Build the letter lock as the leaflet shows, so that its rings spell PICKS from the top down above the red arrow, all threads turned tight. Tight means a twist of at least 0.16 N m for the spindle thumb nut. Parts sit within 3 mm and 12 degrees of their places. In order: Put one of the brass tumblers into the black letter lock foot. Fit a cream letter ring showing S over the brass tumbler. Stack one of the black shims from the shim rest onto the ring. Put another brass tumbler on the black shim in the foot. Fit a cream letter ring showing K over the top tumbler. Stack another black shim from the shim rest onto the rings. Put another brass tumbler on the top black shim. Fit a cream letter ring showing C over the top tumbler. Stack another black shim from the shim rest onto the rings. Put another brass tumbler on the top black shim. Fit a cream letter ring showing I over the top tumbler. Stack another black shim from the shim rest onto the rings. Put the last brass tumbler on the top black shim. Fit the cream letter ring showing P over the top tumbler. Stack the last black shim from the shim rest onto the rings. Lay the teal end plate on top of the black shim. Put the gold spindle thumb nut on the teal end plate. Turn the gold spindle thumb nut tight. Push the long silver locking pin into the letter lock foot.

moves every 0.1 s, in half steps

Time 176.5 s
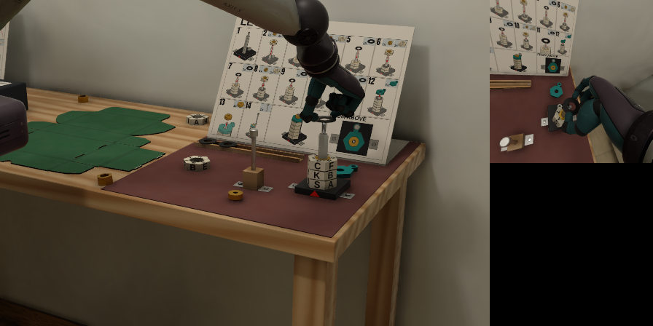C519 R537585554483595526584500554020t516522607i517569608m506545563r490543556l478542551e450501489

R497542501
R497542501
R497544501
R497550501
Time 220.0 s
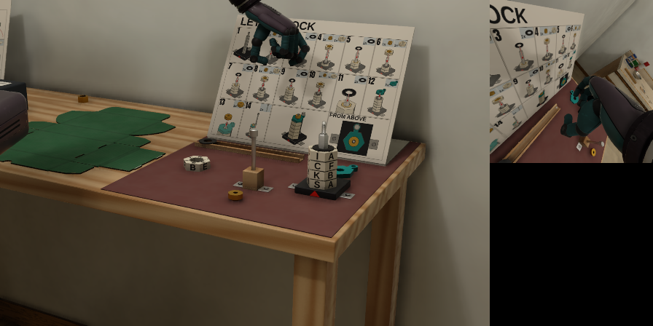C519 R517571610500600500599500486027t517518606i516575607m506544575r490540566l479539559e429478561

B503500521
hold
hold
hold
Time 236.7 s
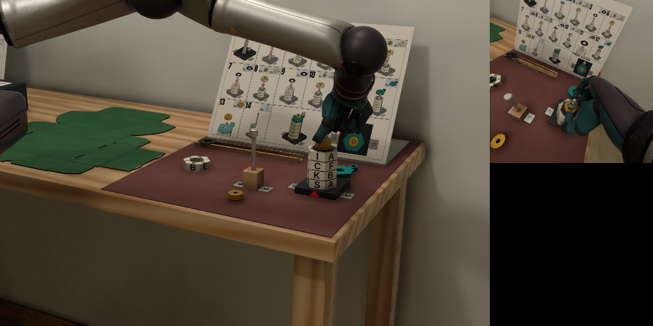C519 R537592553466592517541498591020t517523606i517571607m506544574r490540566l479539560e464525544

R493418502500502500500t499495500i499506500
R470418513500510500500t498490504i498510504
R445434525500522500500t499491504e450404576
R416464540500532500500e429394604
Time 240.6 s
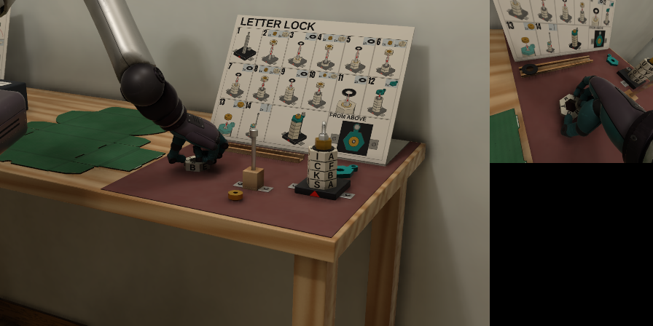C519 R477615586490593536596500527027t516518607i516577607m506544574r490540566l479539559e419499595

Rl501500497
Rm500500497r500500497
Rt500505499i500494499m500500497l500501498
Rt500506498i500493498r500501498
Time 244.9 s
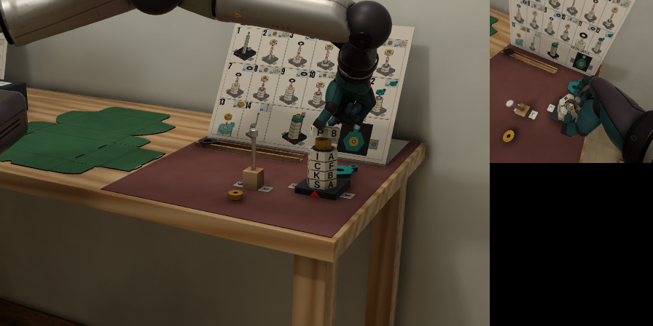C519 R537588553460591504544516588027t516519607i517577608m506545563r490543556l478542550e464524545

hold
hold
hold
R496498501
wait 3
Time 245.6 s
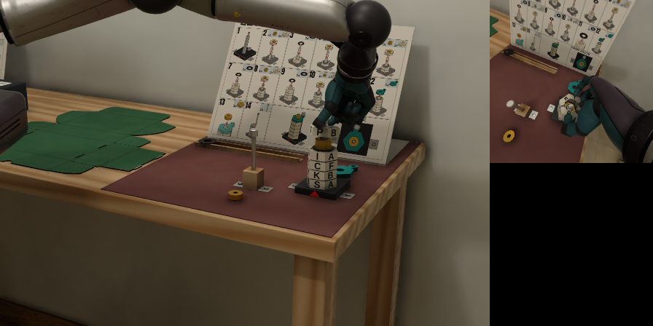C519 R537588554460592504544516588027t516519607i517577608m506545563r490543556l478542550e464524546

hold
R497502501
R499508502501502498500
R499510502
R497510501
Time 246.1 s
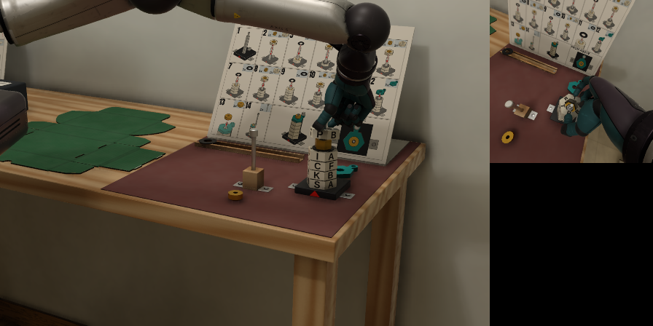C519 R537590554460592504545515588027t516519607i517577608m506545563r490543556l478542550e464524546

R496506499
R495502496
R496500494
R494500494
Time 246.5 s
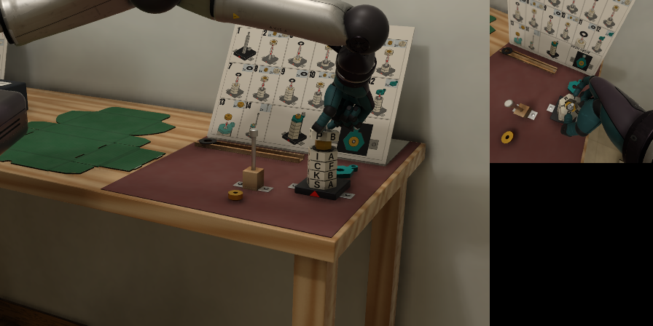C519 R537590554461592504545515588027t516519607i517577608m506545563r490543556l478542550e464524547

R496500494503500499500
R496500494505500498500
R495498496510500495500
R496500494513500492500
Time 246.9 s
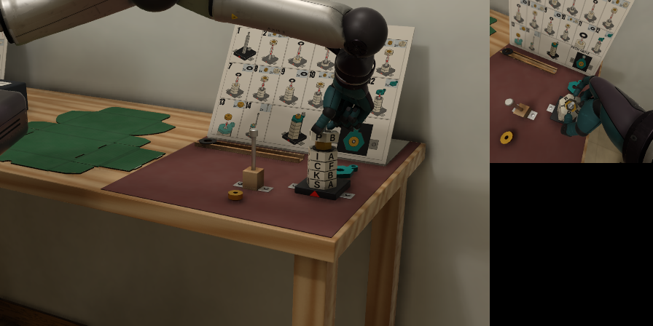C519 R537590553462592507545512588027t516519607i517577608m506545563r490543556l478542550e463523546

R496502494516500491500
R496502494518500491500
R497504497515500493500
R497504497510500495500
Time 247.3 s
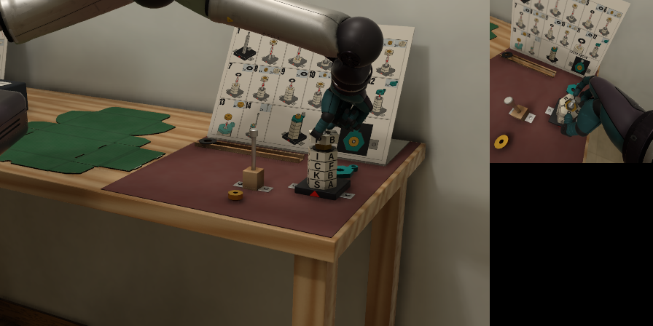C519 R536591553466593515546502589027t516519607i517577608m506545563r490543556l478542550e463522545

R498504499508500496500
R498500499
hold
R498498499500500500500
hold
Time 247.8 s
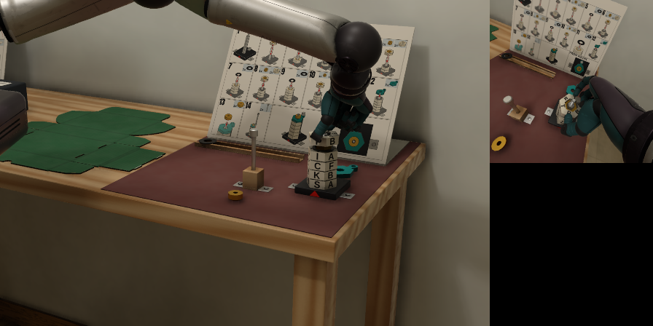C519 R537591553467593518546499589027t516519607i517577608m506545563r490543556l478542550e463522545

hold
hold
R498502499t501509497
R498506499
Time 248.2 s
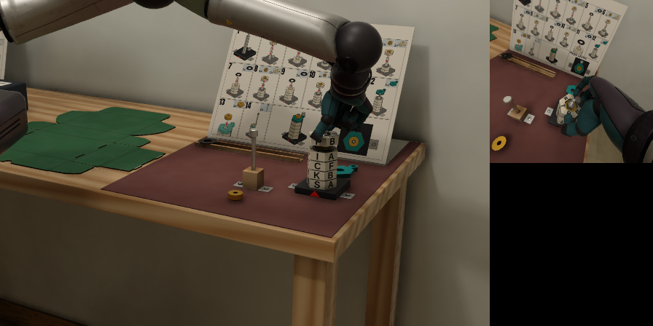C519 R537592553467593517546500589027t517519607i517577608m506545563r490543556l478542550e463522544

R498510499
R498512499t500507498i501491497e502516505
Rt500502499i500497499e501512504
Rt499499500i500501500
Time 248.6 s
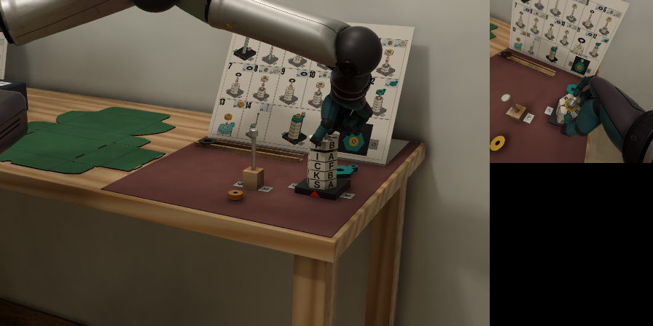C519 R537593553467593517546500589028t517518607i516577608m506545563r490543556l478542550e464523545

Rt499497502i499503502
R498500499t499495503i499505504
Rt499496503i499503503m500499504r500500503l501498503
Rt499497502m500500506r500499504l500499503
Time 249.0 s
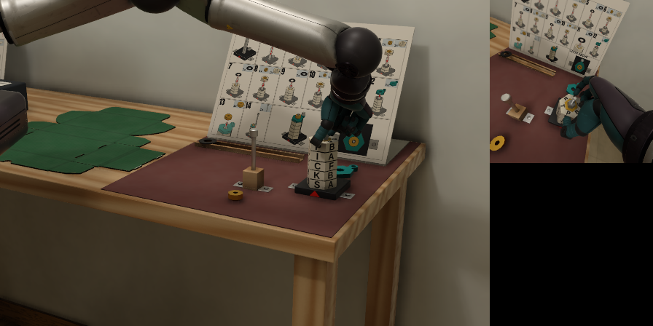C519 R537594553467593517546500589034t516514610i515581611m506544565r490543558l478541552e464524545

Rm500500506r500497505l501498505
Rm500500506r500498505l500499503
Rm500499505r500500504l501498503
Rm500499504r500501503l501499503
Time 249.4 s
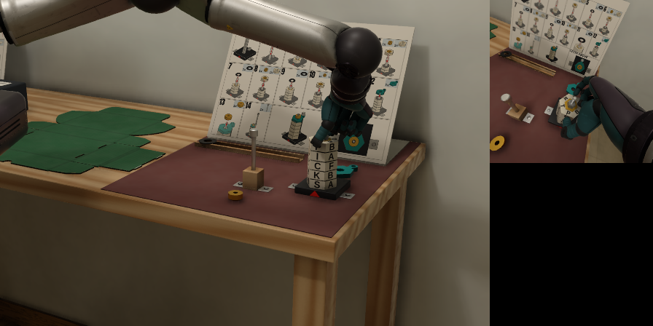C519 R537594553467593517546500589035t515513611i515581611m506544573r490541563l479539557e464524545

Rr500500502
Rr500500502
Rr500499501l500500501
Rl500500501
R498496499
R498482499
R498464499
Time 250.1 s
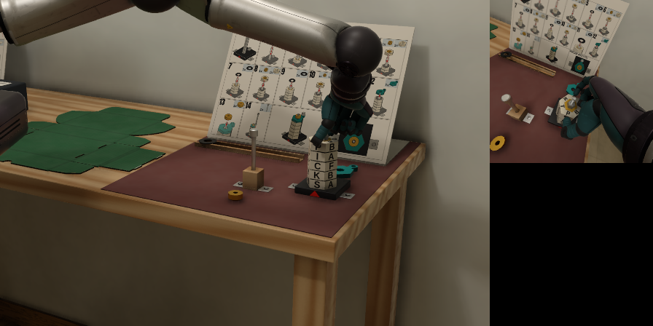C519 R537593553467593517546499589035t515513611i515581611m506543574r490540566l479539559e464523545

R496436501
R491418507500502500500t501504496i501496496
R469430534498514499500t500507499i501493499m500500499
R444460563499526497500t500503497i500497497m500500501e442410594
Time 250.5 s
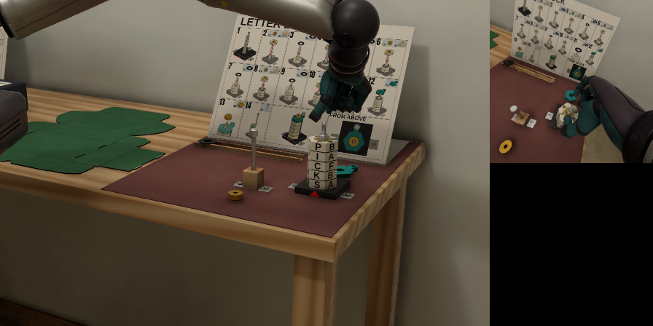C519 R535582555468593518549500587027t516517609i516576609m506544574r490540566l479539559e461516547

R420492589499536497500t500506499i501494497m500500499r500500499l500501499e421406623
R409512602499540497500t500499498i500502498m500500501r500500501l500500501e407414626
R403524606497542497500i500502500r500500501l500500501
R401532605496544499500
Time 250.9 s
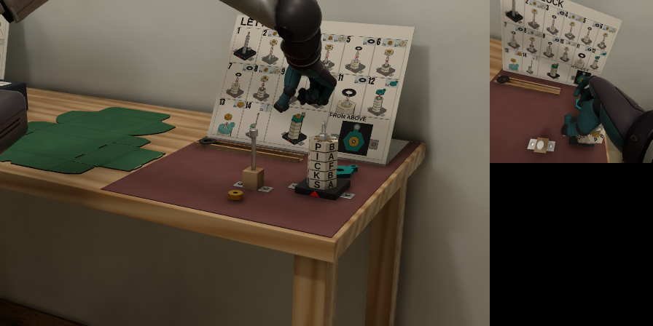C519 R522584572474594524566499575027t516518607i516576607m506543575r490540566l479539560e448502566

R400536605496544499500
R400538605498544499500e389450586
R400540605498544499500
R401542605496544499500
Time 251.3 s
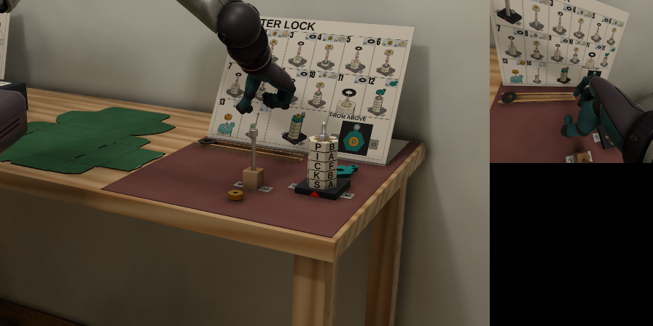C519 R507590589481594529582499557028t516517607i516576607m506543575r490540566l479539560e431493580

R401544605496544499500
R401546605496544499500
R404548604496544499500e387494562
R405552600496542499500e388506560
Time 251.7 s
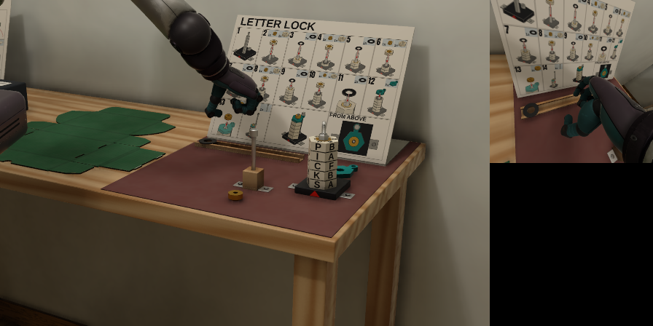C519 R493597606489595530594499535028t516517607i516576607m506543575r490540566l479539560e414489590

R412554594496540501500e395518558
R420554584497536501500e405528553
R437550565498528499500e425532546
R454544545498520499500e446534538
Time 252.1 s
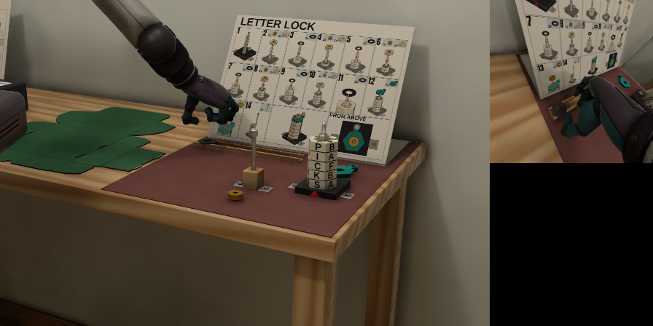C519 R482606619495595530598500517028t516517607i516576607m506543575r490540566l479539560e399493599

R474532527500512500500
R487516512500506500500
hold
hold
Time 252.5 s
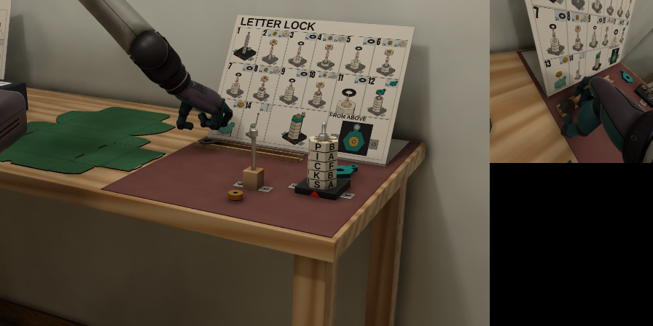C519 R479609622496595530599500513028t516517607i516576607m506543575r490540566l479539560e395496603

hold
R501500498
hold
R504504501
R511518506
R514530507
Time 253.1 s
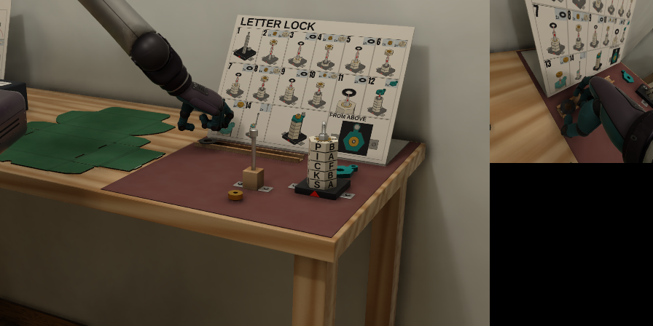C519 R480610622496595530599500513028t516517607i516576607m506543575r490540566l479539560e395497603

R513538505
R508536503
R503526499
R501516498
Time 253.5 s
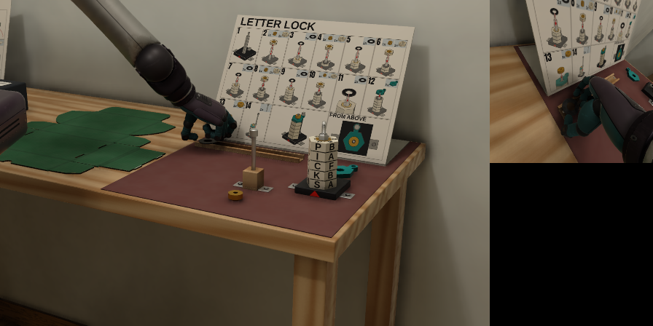C519 R482616623496595530599500514028t516517607i516576607m506543575r490540566l479539560e397503606

hold
R498502499
hold
Rt501505500i501495500
Ri500495500
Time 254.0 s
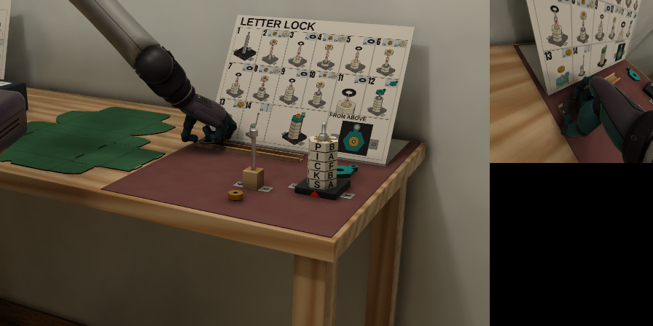C519 R481616623496595530599500513027t516518606i517575607m506543575r490540566l479539560e396504607

Ri500495500
Rt500502500i500495500
Rt500502500
hold
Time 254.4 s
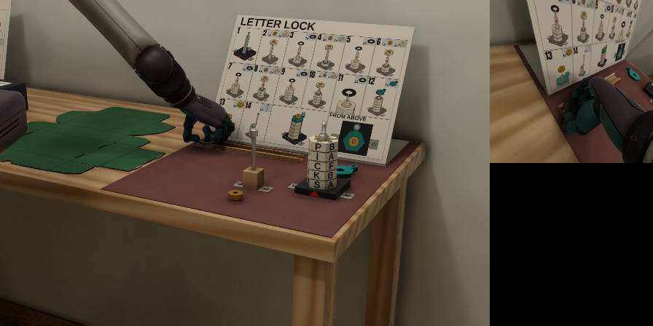C519 R481616623496595530599500514020t517522607i517570608m506543575r490540566l479539560e396504607

Rt500504499i501494498m500500499r500500499l500500499
Rt501513496i503486494m500500497r500500497l501500497
Rt501518493i503481490
Rt501516494i503483492m500500497r500500497l501501497
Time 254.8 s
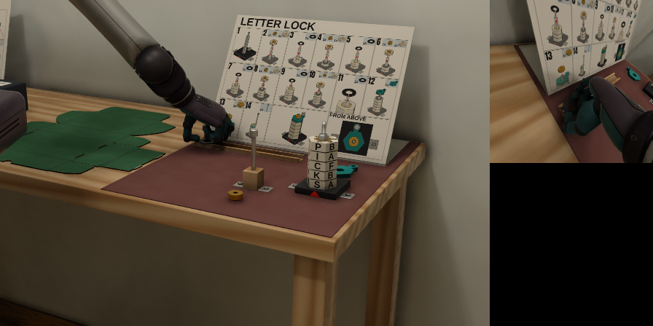C519 R481616623496595530599500514020t517522607i517569608m506544572r490540564l479539557e396504607

Rt501517494m500500497r500500497l501500497
Rt501516494i503484493m500500497r500500497l500500498
Rt501514495m500500497r500500497l500500498
Ri502485494m500500497r500500497l500500498
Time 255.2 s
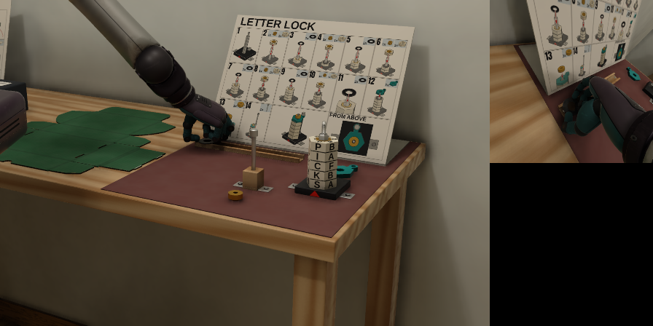C519 R481616623496595530599500513019t517522607i517569608m506544569r491540560l479539554e396504607

Rt501513495i502486494m500500497l500501498
R501498498t500512496i502487495m500500497r500501498l500501498
R501490496t500511496m500500497
R505478491500502500500i502488495m500501498r499501499l500501499
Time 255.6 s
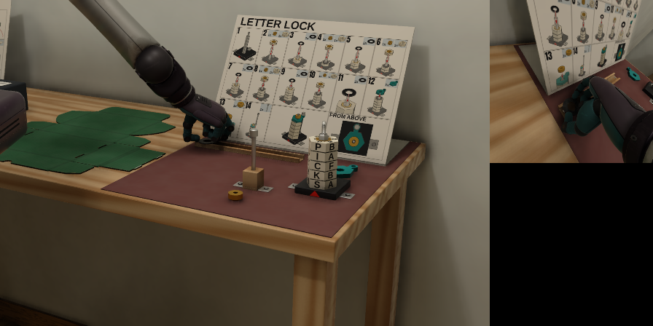C519 R481616623496595530599500514019t517522607i517569608m506544565r491540558l479540552e396504607

R516460480500506500500t501510496m500501498r499501499
R528442461500510500500i502489495l500501499
R547428438500514500500t501509496r500501499
R562420420500518500500r500501499e550420431
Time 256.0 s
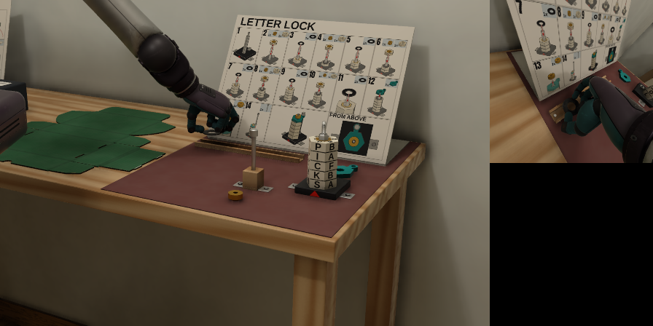C519 R485609619497595530600500509020t517522607i517569608m506545563r490541557l478541551e399497602

R573420407500522500500t500509497r500502499e558420419
R577424402500524500500i502490496e560426413
R581430397500526500500e562432407
R581432395500526500500t500508497e562438403
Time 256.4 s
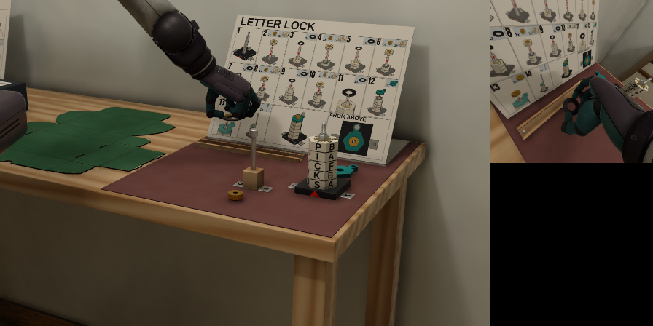C519 R497597604501595531600500497020t517522607i517569609m506545563r490543556l478542551e408485589

R585436392501528498500e560446402
R585440390501528498500e550462418
R585444390501528498500e536484451
R585448390500528500500
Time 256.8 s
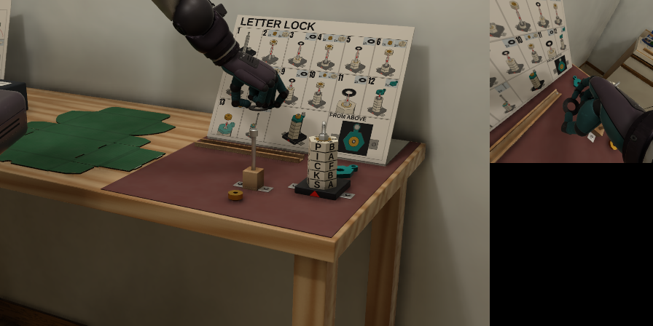C519 R510587587506595531598500482020t517522607i517569609m506545563r490543556l478541551e416478576

R586452388498528499500
R587458386498528499500
R587466384500528500500
R586476388500528500500
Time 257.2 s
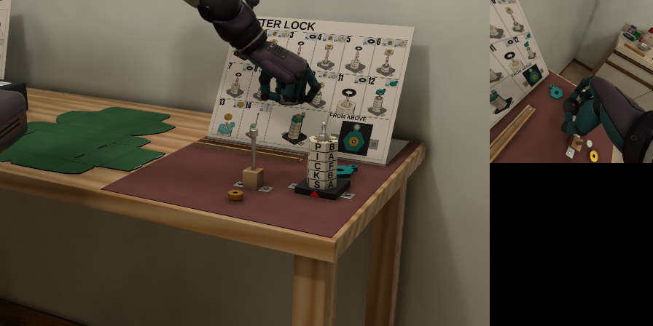C519 R524581570510595529595500467020t517522607i517569609m506545563r490543556l478541551e422482577

R578492398500526500500
R563508416500522500500
R544522441501516498500
R525526464
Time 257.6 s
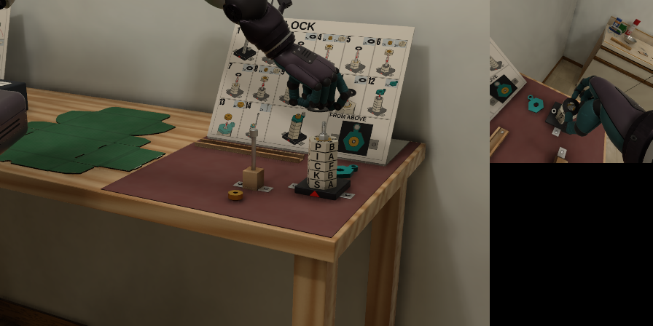C519 R536581556513595528590500456020t517522607i517569609m506545563r490543556l478542551e430489576

R510520482
hold
hold
hold
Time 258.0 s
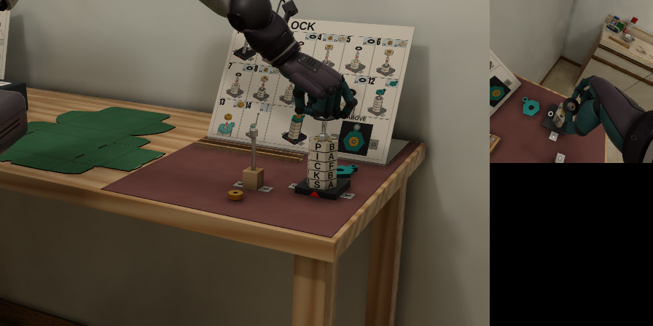C519 R537583553515595528589500454020t517522607i517569609m506545563r490543556l478542551e433490575

R499514497
R499528497e513516505
R499538497499500502500e516520502
R498542499
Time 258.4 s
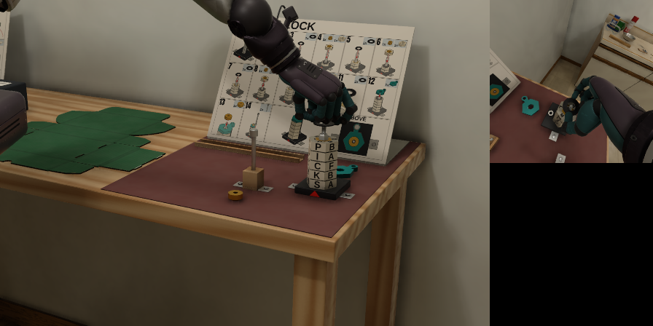C519 R538587553514595528589500454020t517522607i517569609m506545563r490543556l478541551e434492575

R498536499
R499530497t501506498i501493497
R498520499t500502499i500497499
Rt500499500i500501500
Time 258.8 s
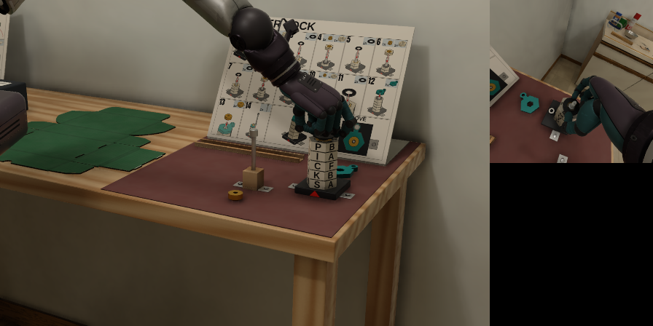C519 R538592553514595527589500454020t517522607i517569608m506545563r490543556l478542551e437494574

Rt499496500i500504500
Rt499494500i500506500
Rt499497500i499506500m500499505r500498504l500499504
Ri499503499m500498507r500499503l500499503
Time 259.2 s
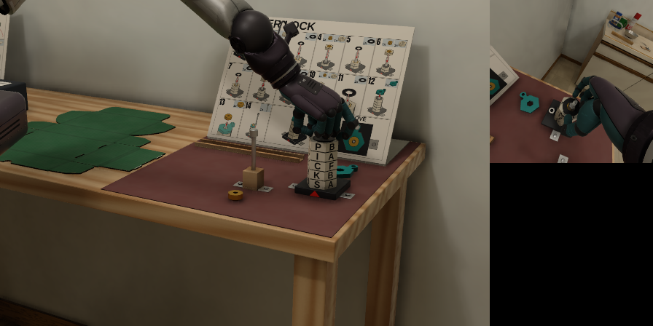C519 R538593553514595527589500454027t516517607i517574608m506544564r490542557l478541552e437494574

Rt500501499m500498507r500498506l501498505
Rm500500506r500500504l500500503
Rm500501504r500500504l500500503
Rm500501503r500500502l500500503
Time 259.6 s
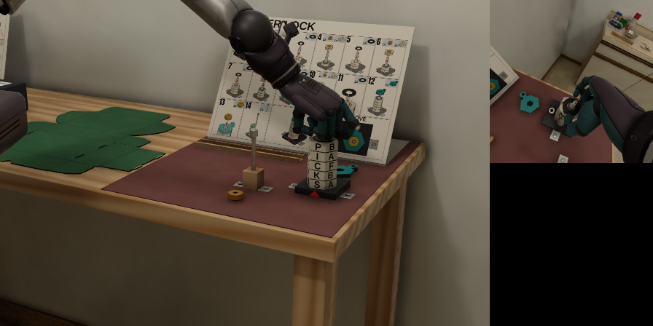C519 R538593553514595527589500454026t516518606i516575607m506543573r490541563l478540557e437494574

Rr500500502l500500502
hold
Rr500500502l501500501
Rr500499501
R497496497r500499501l501499501
R497484497
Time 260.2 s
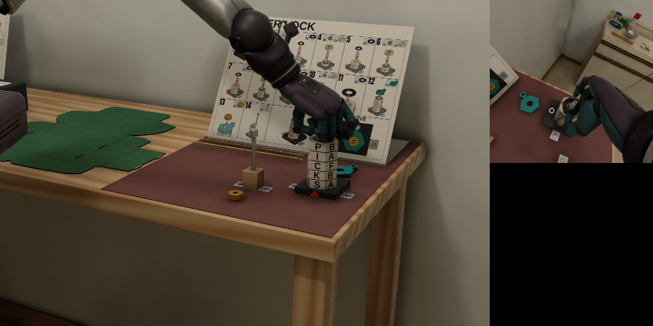C519 R538593553514595527589500454027t516518606i516575607m506543574r490540566l479539560e437494574

R498468499
R501444509
R507430524497498501500t499496502i499504502
R517440553495494502500
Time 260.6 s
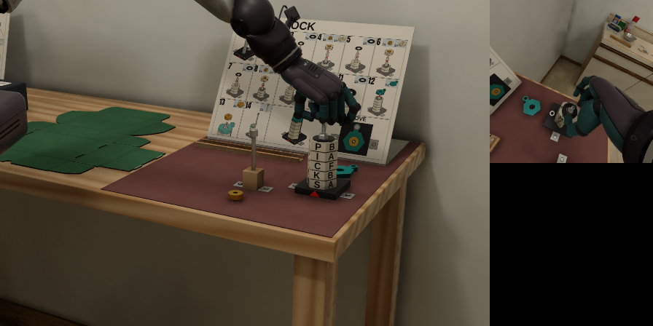C519 R538585555513595527589500455030t516516607i516578609m506543574r490540566l479539560e434492576

R527468581490492503500
R534512597490490505500t500499501
R533550599488490504500e510590563
R528584584490492503500e520596552
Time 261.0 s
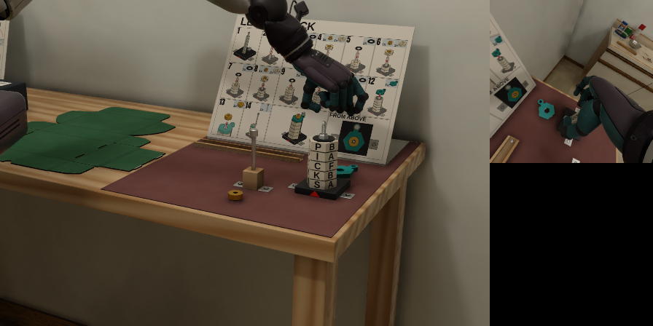C519 R544587569510597522591500459032t516514609i515579609m506543574r490540566l479539560e433501585

R522602569493494502500
R515608548496496501500
R508604530497496501500
R503586516
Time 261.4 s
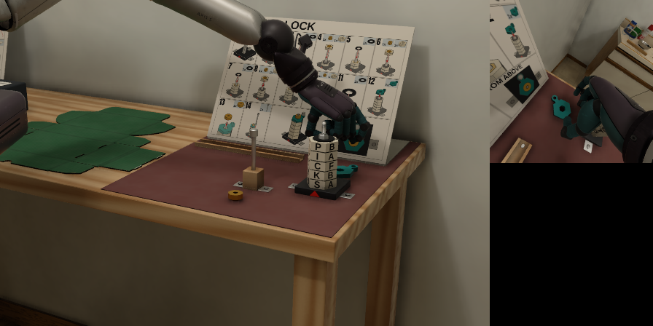C519 R546603577508598519592500462032t516514609i515579609m506543574r490540566l479539560e436515591

R500566506
R499540502
R498520499
hold
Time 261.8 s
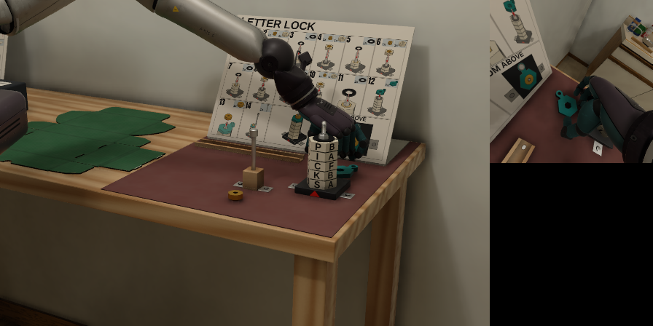C519 R547610578508598519593500462032t516514609i515579609m506543574r490540566l479539560e439519590

hold
hold
R508514501
R516528502
R515538501
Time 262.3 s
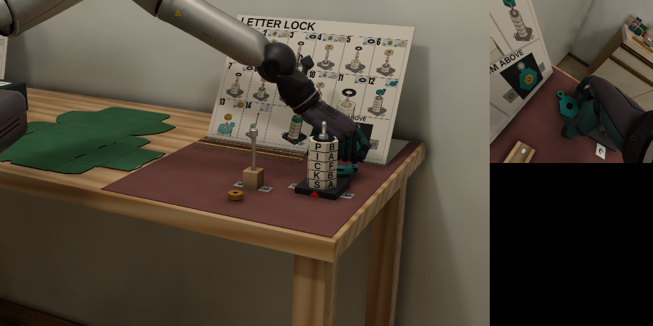C519 R548613578508598519593500462032t516514609i515579609m506543574r490540566l479539560e440521590

R509536499
R503526499
R499518497
hold
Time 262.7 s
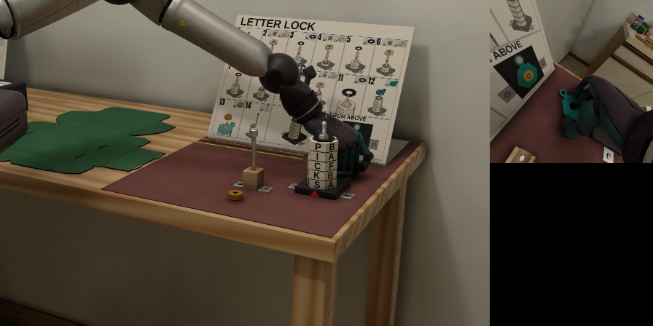C519 R549617578508598519593500462032t516514609i515579609m506543574r490540566l479539560e442525589

hold
hold
Rt501504497i501496498
Rt501505497
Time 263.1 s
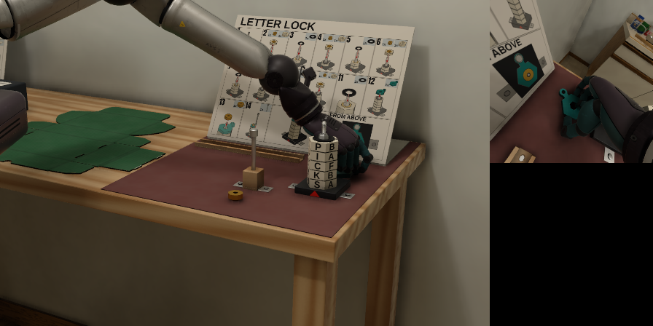C519 R549618578508598519593500462029t516516607i516578608m506543574r490540566l479539560e442525589

Ri501496499
Rt499503500
Rt500511499i502488497m500500497r500500497l500500498
Rt501519496i503481492
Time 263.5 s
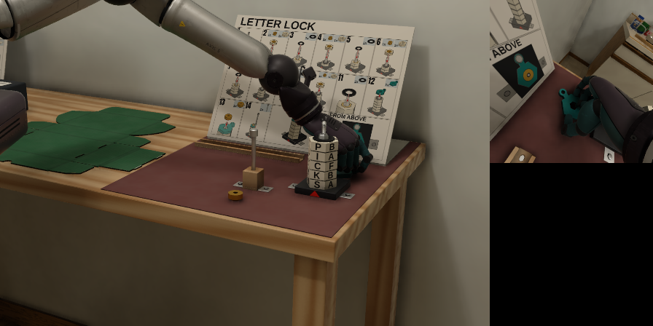C519 R549618578508598519593500462027t516518607i517576608m506544572r490540564l479539559e442525589

Ri503481493m500500497r500500497l501500497
Rt502519494i503482492m500500497r500500497
R498500499t502517495i502484494m500500497r500500497l501501497
Rt502515495i502485494m500500497r500500497
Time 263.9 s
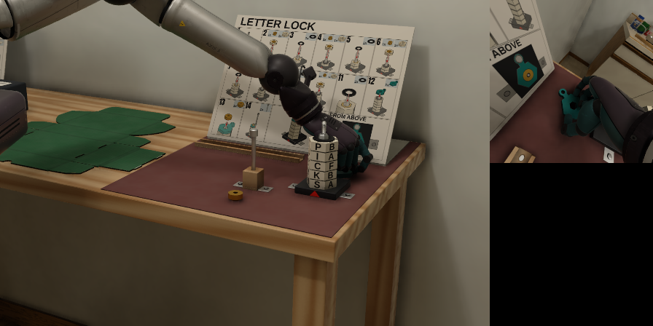C519 R549618578508598519593500462027t516518607i517576608m506544568r490540561l479540555e442525589

Rt501514496i501486495m500500497r500500497l500500498
Rt501513496i502487495m500500497l500500498
Rt501512496m500500497r500501497l500500498
R498498499i502488496m500500497l500501498
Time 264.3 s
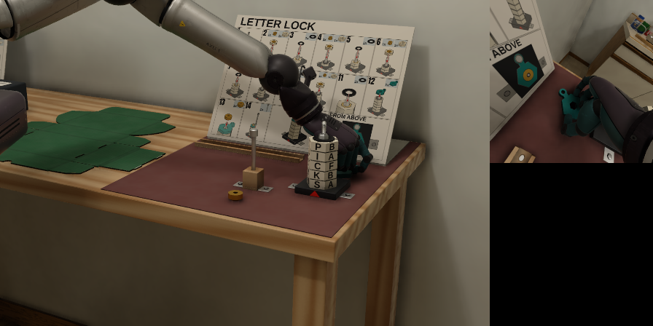C519 R549618578508598519593500462027t516518607i517576608m506544565r491541558l479540553e442525589

R498492499m500501498
R498480499t501511497r499501499l500501499e494498506
R499456497
R498430495
